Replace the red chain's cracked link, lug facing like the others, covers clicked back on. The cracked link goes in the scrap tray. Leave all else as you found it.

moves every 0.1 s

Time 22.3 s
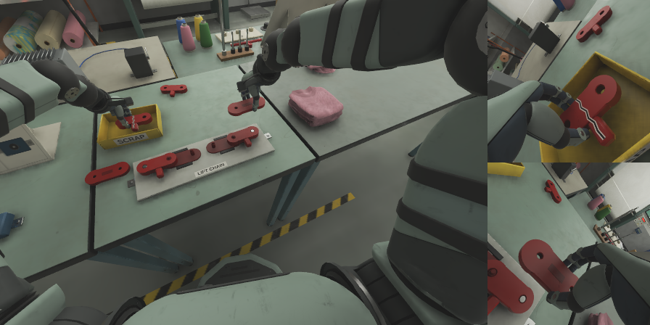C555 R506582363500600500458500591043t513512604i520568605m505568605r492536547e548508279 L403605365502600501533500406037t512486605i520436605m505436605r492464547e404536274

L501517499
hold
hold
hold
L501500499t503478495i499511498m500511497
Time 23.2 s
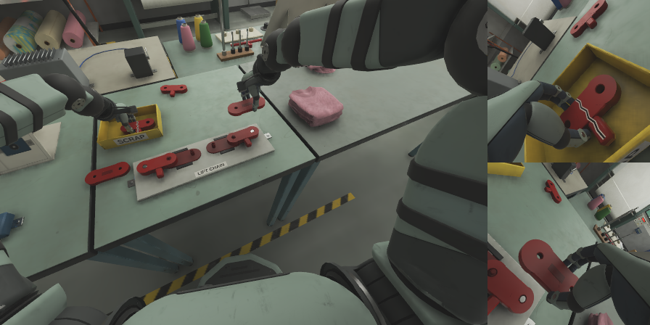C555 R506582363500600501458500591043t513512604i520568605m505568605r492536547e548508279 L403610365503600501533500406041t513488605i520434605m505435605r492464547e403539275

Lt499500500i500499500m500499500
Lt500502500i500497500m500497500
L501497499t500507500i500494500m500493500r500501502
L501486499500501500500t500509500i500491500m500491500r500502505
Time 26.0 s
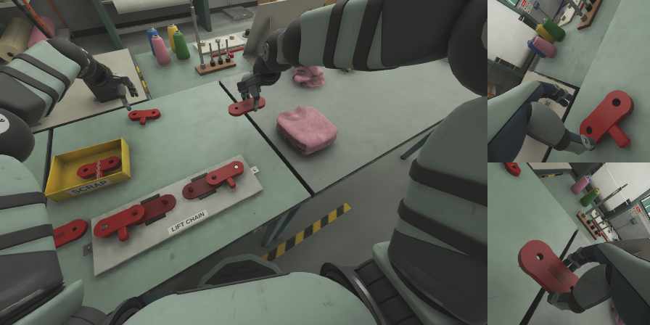C555 R506582362500600500458500591043t512513604i520568605m505568605r492536547e548508277 L404596381500600500511500401062t512498605i520423606m505424605r492466555e417541285

hold
R500499499
hold
hold
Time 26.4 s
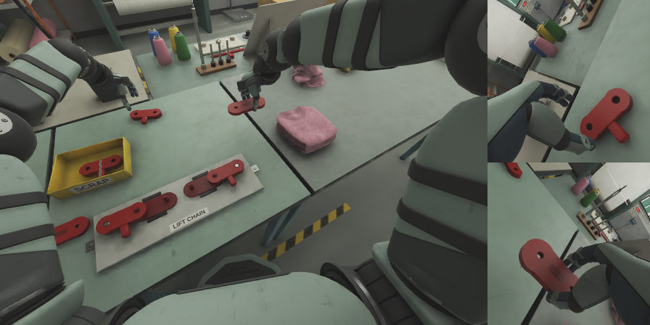C555 R506582363500600500458500591043t514513604i520568605m505568605r492536547e548508280 L404596382500600500511500401062t512498605i520423606m505424605r492466555e418542288

hold
hold
hold
hold
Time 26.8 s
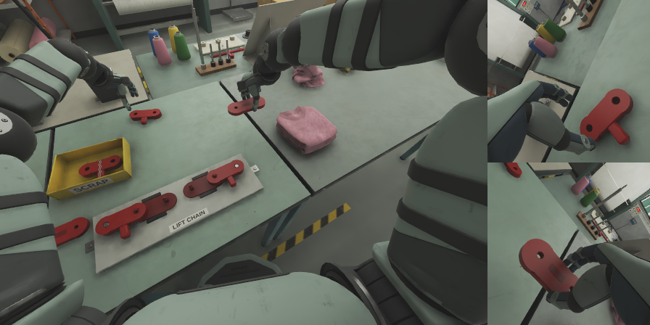C555 R506582363500600500458500591043t514513604i520568605m505568605r492536547e548508280 L404596382500600500511500401062t512498605i520423606m505424605r492466555e418542287

L501501499t501501500i500499500
L501510500t501498500i500503500m500504500
L500521500t500497500i500504500
L499527500
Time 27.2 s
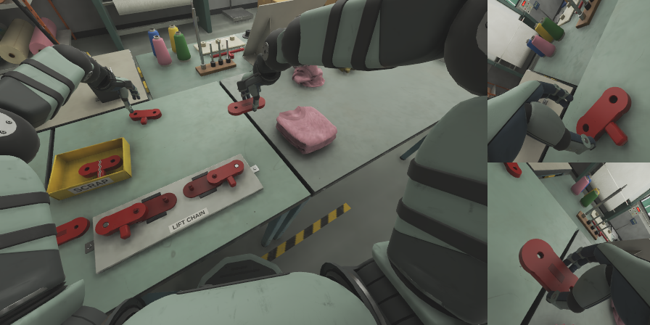C555 R506582363500600500458500591043t514513604i520568605m505568605r492536547e548508280 L404600383500600500511500401059t513497605i520425606m505426605r492466555e417544288

L499528500t500497500
L500523500t500495500i500502500m500503500
Rt502532490 L501518499t500501500i500501500m500501500
L501509498t500499500m500501500
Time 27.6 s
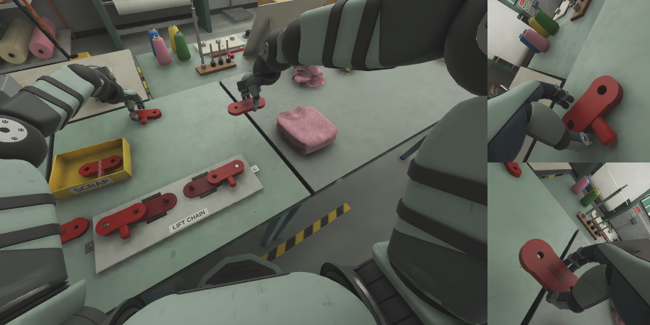C555 R506582363500600500458500591043t514513604i520568605m505568605r492536547e548508279 L404611383500600500511500401052t513493605i520428606m505429605r492466555e415548289

L501503498m500499500
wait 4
L501499498
hold
hold
L500499498
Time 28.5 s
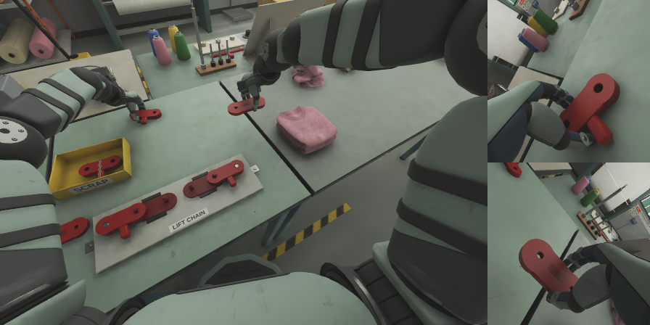C555 R506582363500600500458500591043t513513604i520568605m505568605r492536547e548508279 L404612383500600500511500401053t513494605i520428606m505428605r492466555e415548289

hold
Li500501500m500502500
Lt500497500i500504500m500505500
hold
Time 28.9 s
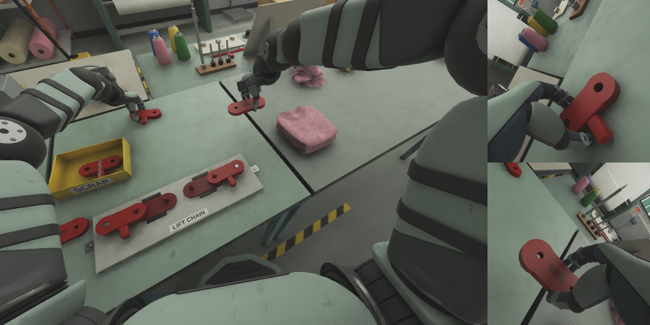C555 R506582363500600500458500591043t513513604i520568605m505568605r492536547e548508279 L404612383500600500511500401051t513493605i520429606m505430605r492466555e415548289

Lt500496500i500504500m500505500
Lt500497500i500505500m500505500
Lt500496500i500505500m500505500
Rt501532491m500485497 Lt500496500i500505500m500505500
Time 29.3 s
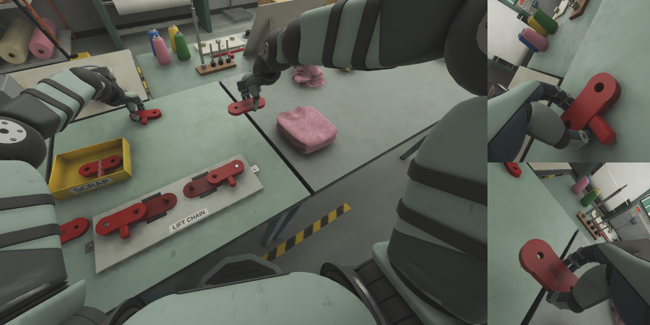C555 R506582363500600500458500591043t513513604i520568605m505568605r492536547e548508279 L404612383500600500511500401042t513489605i520435606m505435605r492466555e415548289

Lt500501500i500506500m500503500
Lt500494499i500503499m500503499
Lt501481496i499508498m500508497r500500498
Lt502469492i499512497m499512496
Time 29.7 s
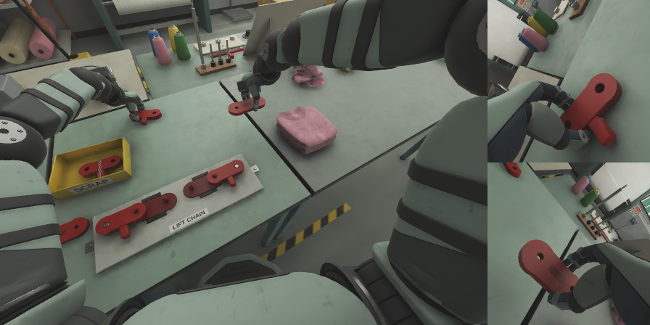C555 R506582363500600500458500591043t511513604i520568605m505569605r492536547e548508279 L404612383500600500511500401038t513488604i520437605m506437605r492466555e415548289

Lt503468491i499514497m499514495r500500497
L501496499t503468491i498517496m499516495
Rt504532490m499483496 L501482498500498500500r500500498
L503466497500496500500r500500498
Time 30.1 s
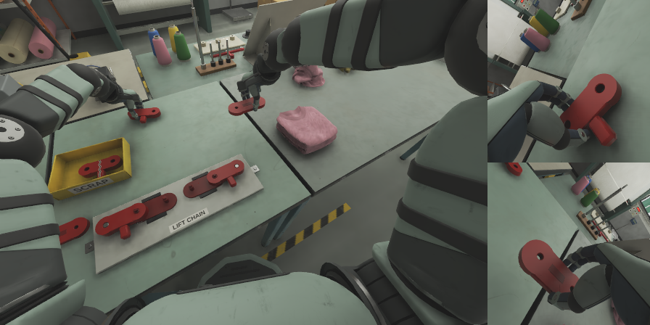C555 R506582363500600500458500591043t511513604i520568605m505569605r492536547e548508279 L404608382500600500513500401037t513487604i519437605m505438605r492466552e415547288

L510459492500495500500i499516496r500500498
L520463485500494499500
L532477475500493499500r500500498
L541491468500494499500
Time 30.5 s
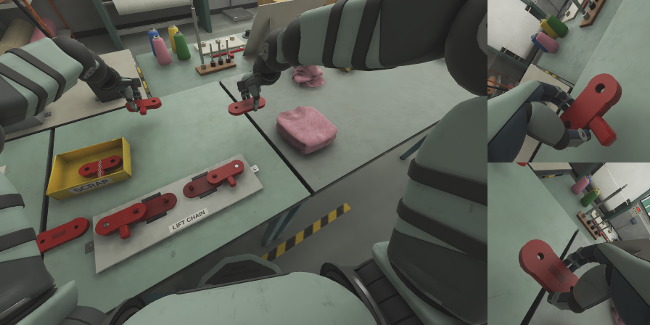C555 R506582363500600500458500591043t512513604i520568605m505568605r492536547e548508279 L413596375501600500522500402037t513488605i520438605m505438605r492466550e416536283

L547499465500494499500
Rt505532490 L547500465500494499500r500499498e498485486
L549500464500494499500
L548500464500495499500
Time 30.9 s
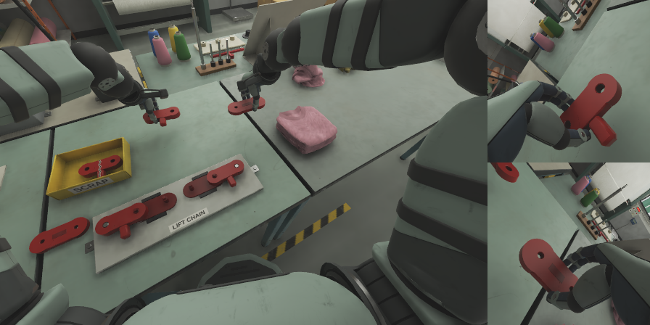C555 R506582363500600500458500591043t513513604i520568605m505568606r492536547e548508280 L433596361502600501530500405037t513488605i520438605m505438605r492465548e415528276

L547500465500495499500
L547500465500494498500r500499499
L548500464500494498500
L545500466500495499500
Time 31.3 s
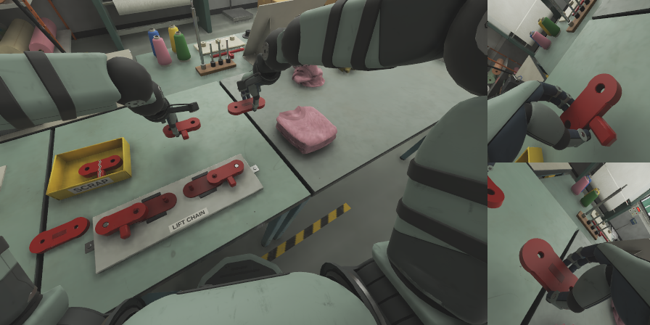C555 R506582363500600500458500591043t514513604i520568605m505568606r492536547e548508280 L450596348503600502537500407037t513488605i520438605m505438605r492464547e421521273

L539500471500495499500
L530499477500496499500
L516499487
L506499495
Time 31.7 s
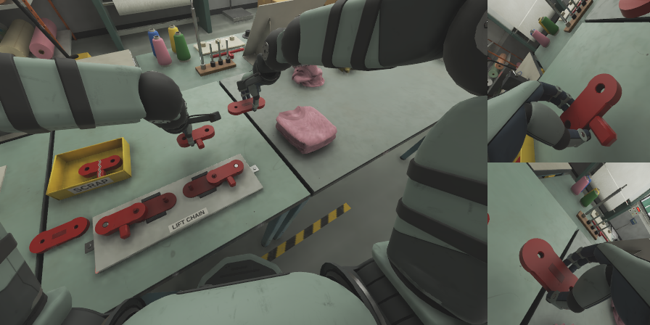C555 R506582363500600500458500591043t514513604i520568605m505568606r492536547e547509280 L462596339504600502541500409037t513488605i520438605m505438605r492464547e428518273

hold
hold
hold
hold
Rt502532490m500484496 B496501501
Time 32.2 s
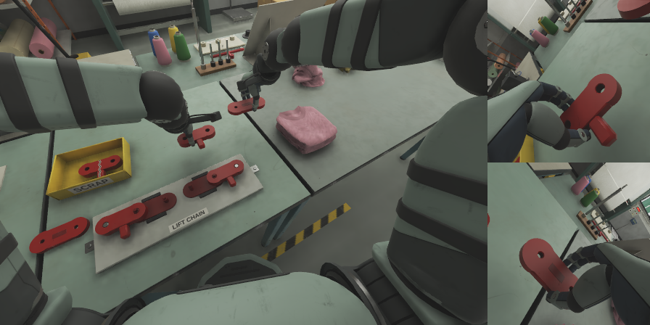C555 R506582363500600500458500591043t514513604i520568605m505568606r492536547e547508280 L462596339504600502541500409037t513488605i520438605m505438605r492464547e429517273

B485503505
B469506509
L499497494 B455509514
L499496493 B446511516
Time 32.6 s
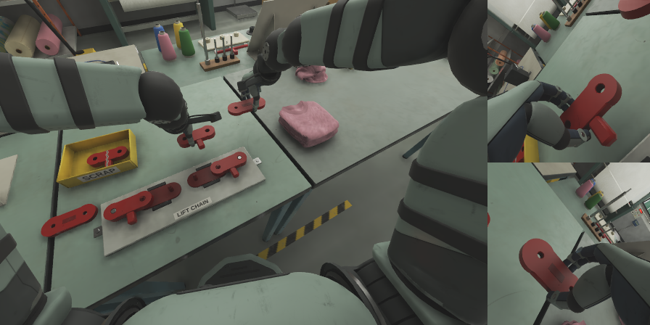C555 R506582362500600500458500591043t514513604i520568605m505568605r492536547e547508277 L462596338504600501541500409037t513488605i520438605m505438605r492464547e429517271

B444512517
B448511516
B458509513
B472506509
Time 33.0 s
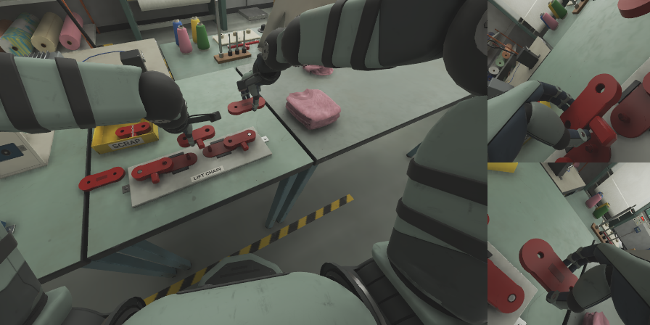C555 R506581363500600500458500591043t514513604i520568605m505568605r492536547e548509281 L462596340504600502541500409037t513488605i520438605m505438605r492464547e429518274

B488503504
hold
hold
hold
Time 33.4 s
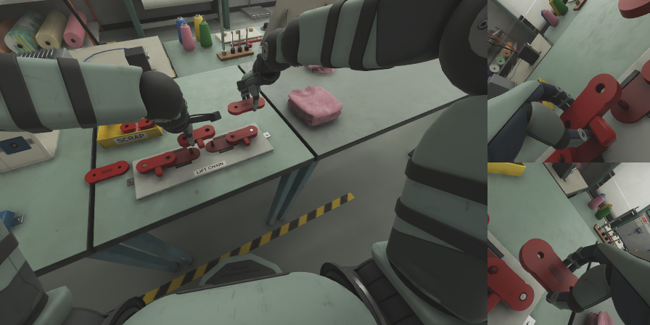C555 R506582363500600500458500591043t514513604i520568605m505568605r492536547e547509281 L462596340504600502541500409037t513488605i520438605m505438605r492464547e429518274

hold
hold
hold
hold
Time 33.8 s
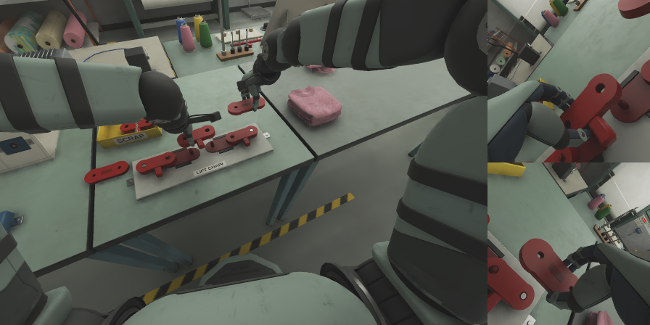C555 R506582363500600500458500591043t514513604i520568605m505568605r492536547e547508280 L462596339504600502541500409037t513488605i520438605m505438605r492464547e429517273

Rt501532490
hold
hold
L504507495500502501500
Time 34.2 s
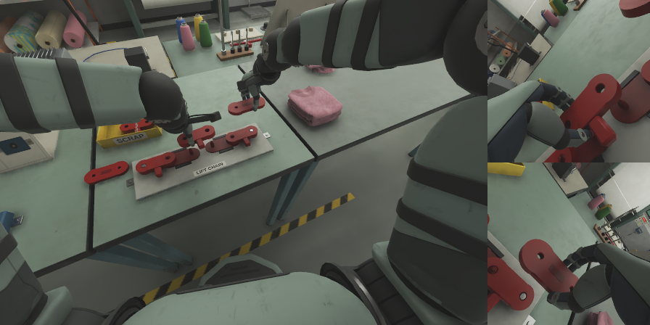C555 R506582363500600500458500591043t512513604i520568605m505568606r492536547e547508280 L462596339504600502541500409037t513488605i520438605m505438605r492464547e429518273

L507514492500503502500
L506517493
L502513497500501501500
L500508498
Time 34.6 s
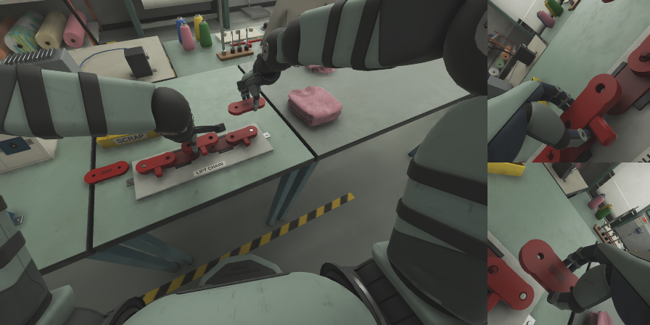C555 R506582363500600500458500591043t512513604i520568605m505568606r492536547e547508280 L464602337502600502539501408037t513488605i520438605m505438605r492464547e430519275

hold
Lt502468490m500515495
hold
hold
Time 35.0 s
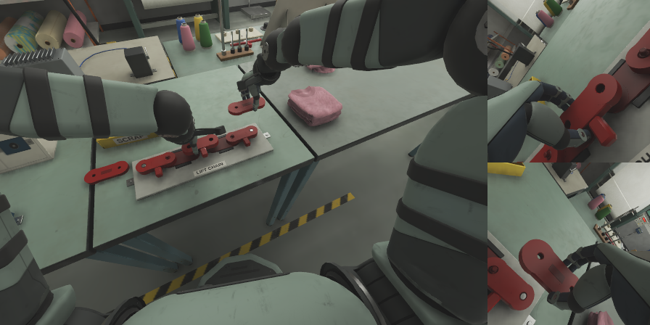C555 R506582363500600500458500591043t512513604i520568605m505568606r492536547e547508280 L464603337502600501538501408037t512487604i520438605m505438605r492464547e431519276

Rt504532491
L500499500
hold
L500499500
